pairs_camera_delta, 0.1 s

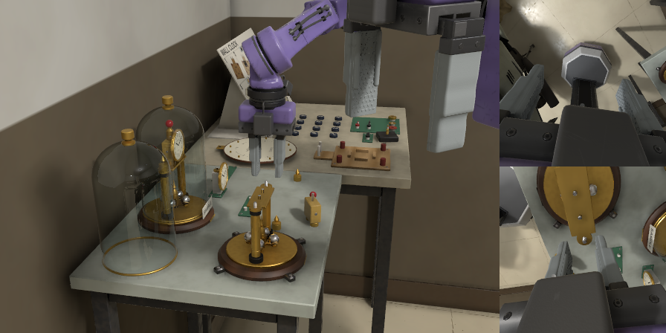R 32 3 1038, 1 93 37, -98 -7 21, 32. L 123 -41 464, 2 93 37, -44 -33 84, 94. Base. Camera 551, -2 -93 -37

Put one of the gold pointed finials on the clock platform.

R: position x=+17 y=+13 z=+64 rotation rx=+0.2 ry=+0.0 rz=-0.1 | L: position x=+0 y=+0 z=+0 rotation rx=-0.1 ry=+0.0 rz=+0.0 | base forward=+0 left=+0 turn_left=+0.0
